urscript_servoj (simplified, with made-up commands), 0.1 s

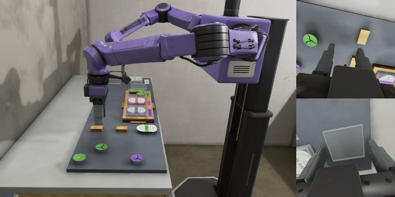R joints 114 49 43 87 -50 -75 -38, 550 -335 50, 0 0 -100, 100 -6 0, 94. L joints 101 49 67 84 -53 -92 57, 570 297 85, -1 -1 -100, -3 -100 1, 46. Torso joints 739. Base. Camera 493 1081 454, -10 -93 -36, -100 9 4
right: servoj([1.9885, 0.8520, 0.7546, 1.5222, -0.8738, -1.3092, -0.6669])
right: rq_move(0)
left: servoj([1.7679, 0.8561, 1.1744, 1.4585, -0.9250, -1.6044, 0.9991])
left: rq_move(129)
set_torso([0.739])
set_base([0.000, 0.000, 0.0000])

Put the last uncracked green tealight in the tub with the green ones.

right: servoj([1.9893, 0.8518, 0.7546, 1.5218, -0.8725, -1.3110, -0.6667])
left: servoj([1.7370, 0.8835, 1.1900, 1.2691, -0.8994, -1.6351, 0.8026])
set_base([0.000, 0.000, -0.0002])
